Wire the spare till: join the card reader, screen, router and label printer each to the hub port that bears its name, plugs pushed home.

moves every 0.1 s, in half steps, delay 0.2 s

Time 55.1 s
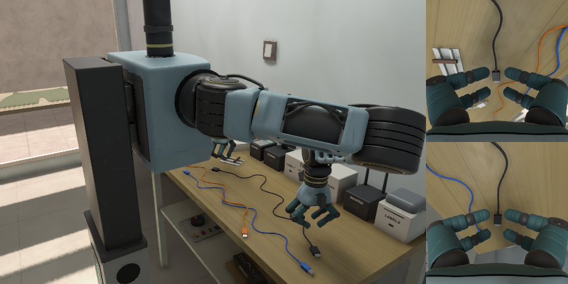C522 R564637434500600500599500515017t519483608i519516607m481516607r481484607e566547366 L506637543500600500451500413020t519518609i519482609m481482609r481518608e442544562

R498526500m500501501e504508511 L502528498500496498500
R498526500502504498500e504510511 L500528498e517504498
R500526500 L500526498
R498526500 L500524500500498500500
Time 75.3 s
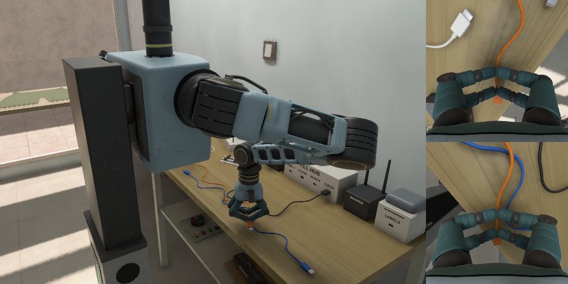C522 R527639453500600500598500522000t519494610i519508610m481508610r481493610e569558397 L462638570500600500428501431000t519505610i519492610m481492609r481507609e400542548

R600454463500426500500 L618454420500574500500
R605468462500426500500e500444426 L623468417500574500500
R607478460500424500500e495450429 L623478417500574500500
R608484458500424500500 L623486417500574500500
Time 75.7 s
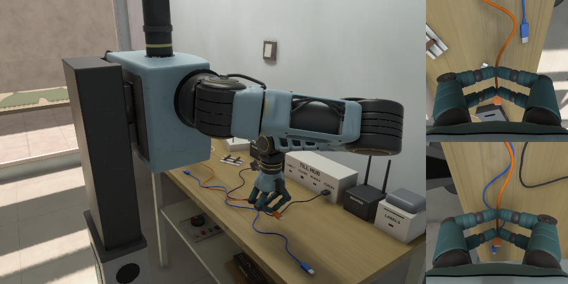C522 R542632448499600501582500557000t519494610i519508610m481508610r481493610e571546383 L480630559500600501407500464000t519505610i519492610m481492609r481507609e410543554

R610490459500424500500 L623492415500572500500
R610494459500426500500 L623498415498572500500
R610500459500426500500 L623502415498572500500e646508514
R609502461500424500500 L625504417498574498500
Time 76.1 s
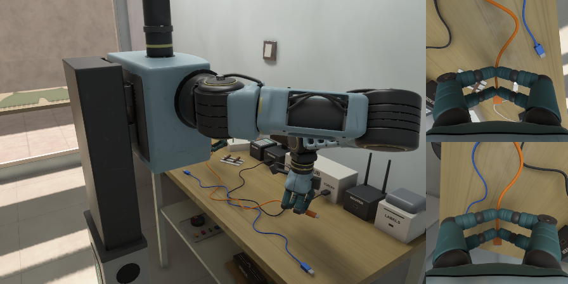C522 R561630441498600501549500587000t519494610i519508610m481508610r481493610e569541372 L501629545499600501400499508000t519505610i519492610m481492609r481507609e433545561

R609506463500424500500 L625508419500574498500
R610510465500424498500 L626512422500574498500
R610516467498424498500 L627518426498572498500
R608526473498424498500 L628528430498572498500e633522444
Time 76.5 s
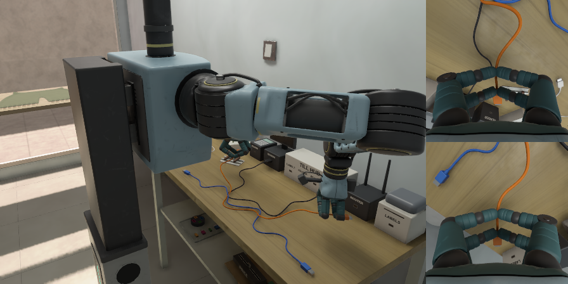C522 R583631434498600500500500600000t519494610i519508610m481508610r481493610e567540368 L526631529499600501417499555000t519505610i519492610m481492609r481507609e459547560

R605536478498426500500 L626536440499572496500
R593544488500434498500 L613548453501564496500
R577550497500446498500 L595554470501552496500
R552546503500464498500 L566552488500532498500
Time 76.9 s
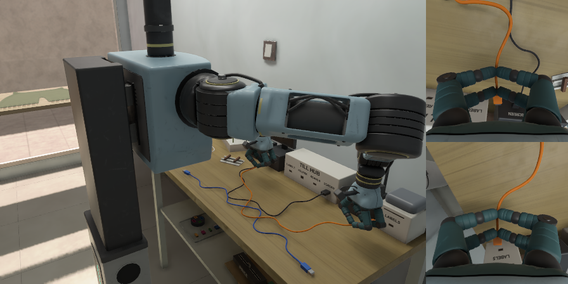C522 R600637430497600499463500593000t519494610i519508610m481508610r481493610e569543373 L546636519500600500443500582000t519505610i519492610m481492609r481507609e481552549

R531536507e508522545 L538540502
R513522507 L515524507
L503510507501500496500
hold
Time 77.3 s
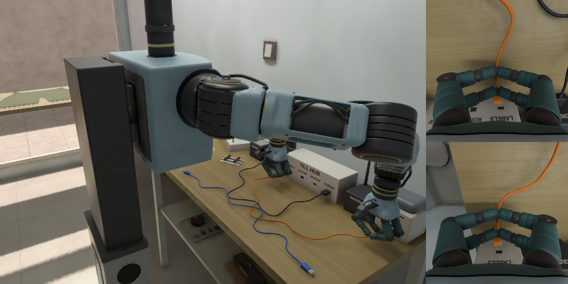C522 R608644431497600499449500586000t519494610i519508610m481508610r481493610e570548379 L555644517499600500455500589000t519505610i519492610m481492609r481507609e489557541

R498498502
R498498502
hold
hold
R496498501 L497500503
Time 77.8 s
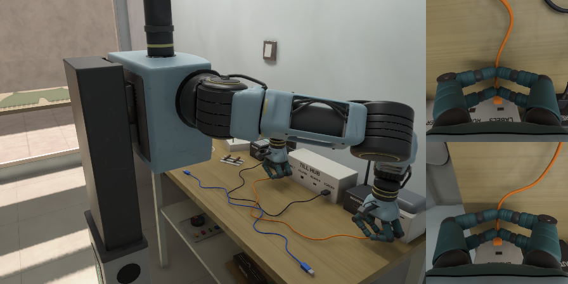C522 R608644431498600499449500586000t519494610i519508610m481508610r481493610e570548380 L555644518501600500455500589000t519505610i519492610m481492609r481507609e489557541

L495500505
R496498501
hold
hold
hold
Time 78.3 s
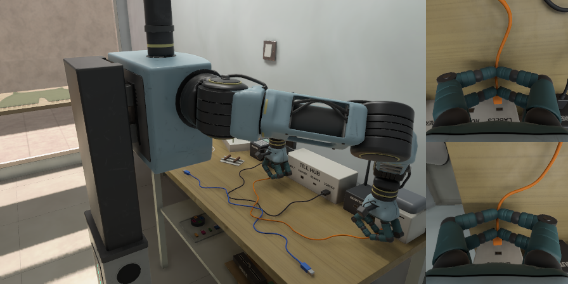C522 R607644431498600499449500586000t519494610i519508610m481508610r481493610e570548380 L555644518501600500455500589000t519505610i519492610m481492609r481507609e488558541

R503498505510500494500 L503500505505500495500
R508500510517502489500 L507502508508498490500
R512500511519502488500 L508502508508498490500
R510500508517502489500 L509500506508500492500
R507498506 L505498505505500495500
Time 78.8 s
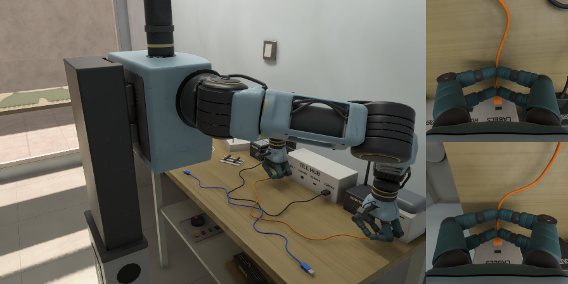C522 R609645433503600506449496586000t519494610i519508610m481508610r481493610e569548377 L556645519505600504455499589000t519505610i519492610m481492609r481507609e488557542

hold
hold
hold
hold
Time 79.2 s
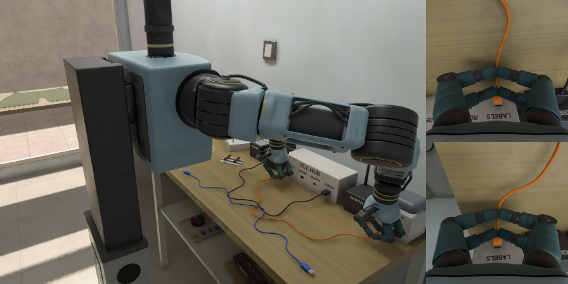C522 R610645434505599510449494586000t519494610i519508610m481508610r481493610e569548376 L557645520507600506454498589000t519505610i519492610m481492609r481507609e488557541

R500498502 L500500502
R502498502 L502500502
R505498505 L507500506
R509498506 L509500506
R512500509 L513500507
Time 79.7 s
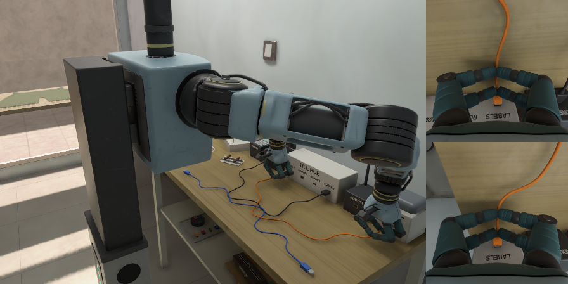C522 R611645434505599510449494586000t519494610i519508610m481508610r481493610e569548376 L558645521507600506455498589000t519505610i519492610m481492609r481507609e489557541

R514500511 L514500509
R514498511 L514498509
R512498509 L512498511
R508498508
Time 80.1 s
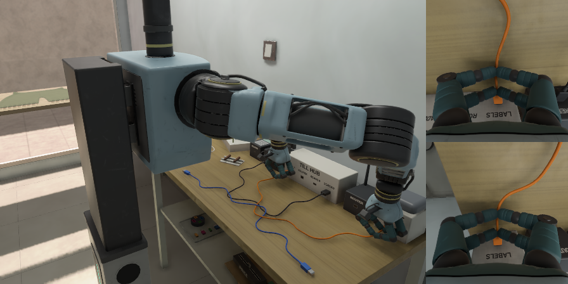C522 R612645435505599510449494586000t519494610i519508610m481508610r481493610e570549379 L560645521507600506455498589000t519505610i519492610m481492609r481507609e490558539

Lr500496498
L507500506
R507500506
hold
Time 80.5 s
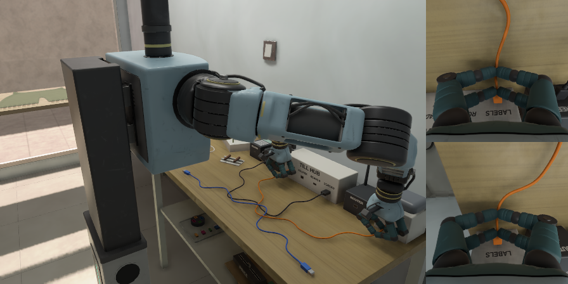C522 R613645435505599510449494586000t519494610i519508610m481508610r481493610e570550380 L560645522507600506455498589000t519505610i519492610m481492609r481507609e490558539

hold
R502500502 L502500502
R498500502 L498500502
R496500501 L498500502
hold
R498498502
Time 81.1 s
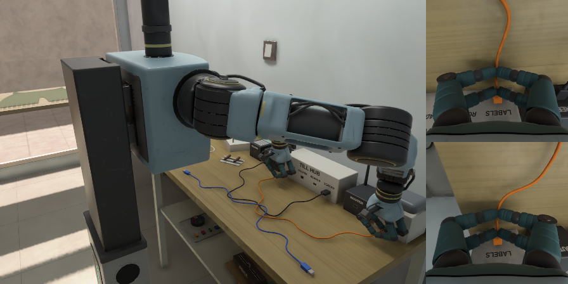C522 R613645435506599511450494586000t519494610i519508610m481508610r481493610e570549379 L560645522507600506455498589000t519505610i519492610m481492609r481507609e490558540

hold
hold
Rt500502498i500496497m500497497r500504497 L498500502t500498498i500505497m500503498r500497498
R498500500t500496499i500502498m500502498r500498498 Lt500504499i500499498m500498499r500503499
Rt500490499i500508499m500508499r500492499 Lt500511499i500492499m500492500r500509500
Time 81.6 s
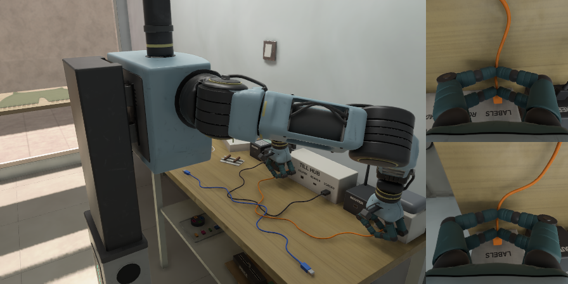C522 R613645435505599511450494586000t519494610i519508610m481508610r481493610e570549378 L560645521507600506455498589000t519505610i519492610m481492609r481507609e490558540

Rt500488500i500510500m500510500r500490500 Lt500512499i500490499m500490500r500510500
Ri500509500m500509500r500490500 Li500491500m500491501r500510501
R494494499m500505500r500495500 L496496499
R486482497i500502500 L490482498m500498500r500502500e499486506
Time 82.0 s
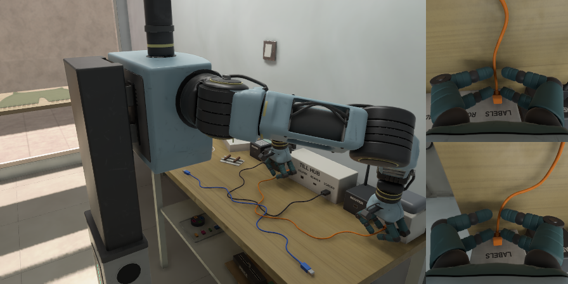C522 R613645435505599510449494586018t519482609i519517609m481517609r481483609e570549378 L560645522507600506455498589017t519517609i519484609m481483609r481517609e490558540

R475470492500504500500 L480466496500496500500e492474517
R448460484498526500500 L452446495498476500500
R419458476498550502500e487464446 L421434495498450502500
R395462473495572503500e484464443 L387440500497430503500
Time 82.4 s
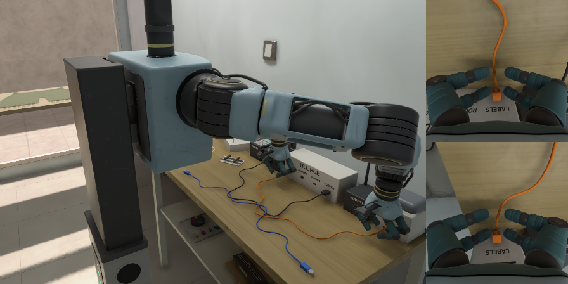C522 R609641434506599510453494588020t519482609i519518609m481518609r481482609e569546374 L557640521507600506451498587019t519518609i519482609m481482609r481518609e488554543

R382472470497582505500 L367456507495420503500
R378482469496588507500 L355476515495416503500
R378490469496588507500 L352488520495414503500
R378496469496588507500 L353498525495414503500e382492543
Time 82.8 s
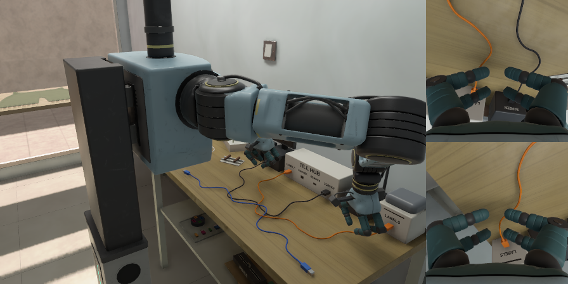C522 R590636429508600505497495600020t519482609i519518609m481518609r481482609e565542363 L536632522504600506418499558019t519518609i519482609m481482609r481518609e473549555

R376502466498588508500e478516460 L352504529493414503500e372494533
R378508467498588508500e476522462 L352508531493414503500e366494523
R380516467500588508500e478524469 L352514531496412501500
R390532469500586508500 L354520531496412501500
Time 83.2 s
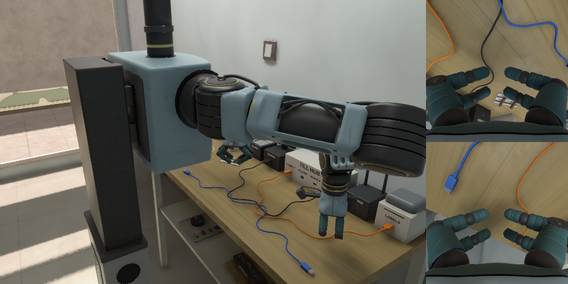C522 R567636422505600500554497584020t519482609i519518609m481518609r481482609e561544356 L508632527500600504400500504019t519518609i519482609m481482609r481518609e450548561

R405546475502580509500 L358528532496414501500
R434552481501562506500 L369544528496418499500
R461546489501540504500 L386558524496424499500
R485530495502520502500 L421562515498440500500
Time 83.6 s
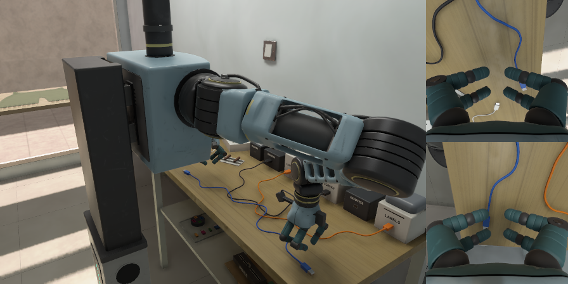C522 R552643419501600500583500555020t519482609i519518609m481518609r481482609e559548353 L486637532500600501409500459019t519518609i519482609m481482609r481518609e425547559

R495514497502508500500 L455552508498460500500
L483532504500480500500
R500500498 L494514501
hold
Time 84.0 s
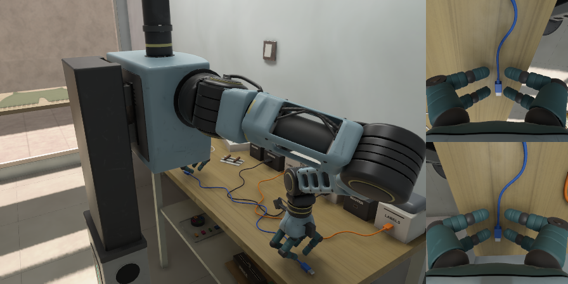C522 R550647418500600500588500547020t519482609i519518609m481518609r481482609e559550354 L476646534500600500424500435019t519518609i519482609m481482609r481518609e418547557

L498500498
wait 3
L500498498
R500500498 L501498496
hold
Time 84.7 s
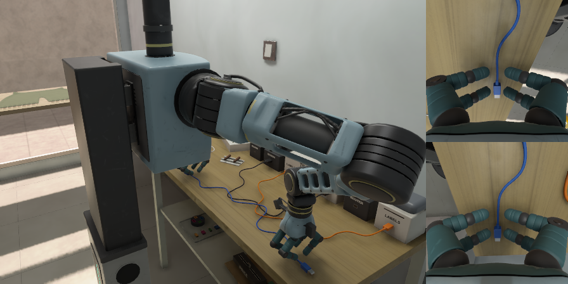C522 R551647418500600500588500548020t519482609i519518609m481518609r481482609e559550354 L476647534500600500425500434019t519518609i519482609m481482609r481518609e418547557

hold
hold
R500508498500502500500 L500508498
R500516498 L500518498500498500500
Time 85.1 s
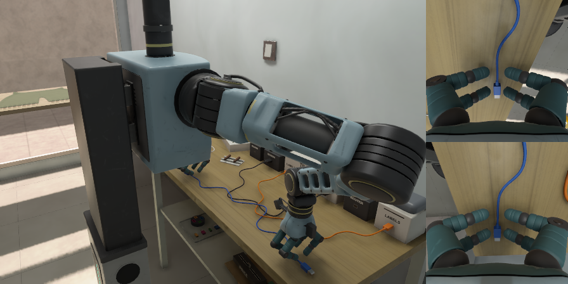C522 R551647418500600500588500548020t519482609i519518609m481518609r481482609e559550354 L476646534500600500425500434019t519518609i519482609m481482609r481518609e418547557

R500524498500502500500 L501526496
R500526498500502500500 L501526496
R498522498 L498522498500498500500
R498516498 L498516498
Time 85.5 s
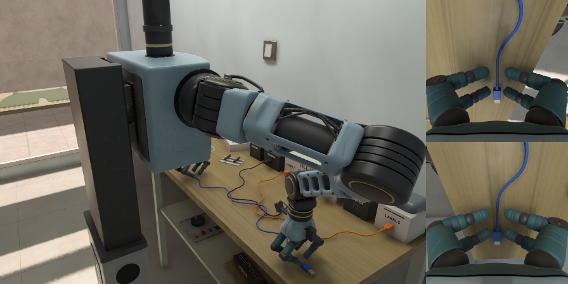C522 R551651418500600500589500546020t519482609i519518609m481518609r481482609e560552355 L477651533500600500425500433019t519518609i519482609m481482609r481518609e421549558

R498508500
hold
Lr500500501
hold
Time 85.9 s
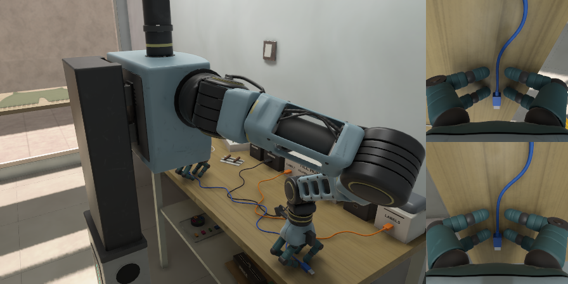C522 R551652418500600500589500546020t519482609i519518609m481518609r481482609e560552356 L477652534500600500426500433019t519518609i519482609m481482609r481518608e422550558

Lt500501501m500500501
Rt500505500i500495500m500495500r500505500 Lt500496501i500504501m500504501r500495501
hold
Rt500505500 L500502500t500495500i500505500m500505500r500495500
Rt500505500i500495500m500495500r500505500 Lt500495500i500505500m500505500r500495500
Rt500505500i500495500m500495500r500505500 Lt500495500i500505500m500505500r500495500
